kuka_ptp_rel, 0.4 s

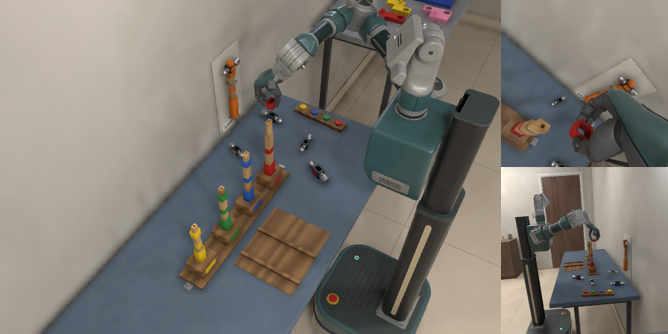R joints 111 29 -92 114 -100 93 -101, 478 -5 323, -12 -13 -98, 99 3 -13, 22, tips 15 29 124, 24 66 125, 6 66 125, -10 42 56, -22 41 51. Torso joints 614. Base. Camera -137 971 1304, 39 -54 -74, -83 -55 -4

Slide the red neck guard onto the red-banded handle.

PTP_REL {A1 0.32, A2 -9.11, A3 1.53, A4 -5.15, A5 4.47, A6 2.62, A7 2.62}
GRIP(6.9)
